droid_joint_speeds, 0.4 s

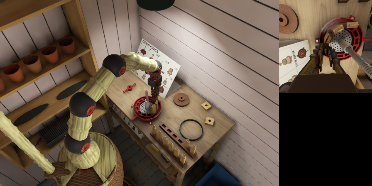R joints 45 26 37 72 0 45 100, 486 -449 140, -1 1 -100, -57 82 1, 15. Torso joints 435. Base. Camera -498 -314 1442, 61 -2 -79, -9 -99 -5

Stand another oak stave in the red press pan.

[0.00, 0.00, 0.00, 0.00, 0.00, 0.00, 0.00, 0.79, 0.000, 0.000, 0.000, 0.000]
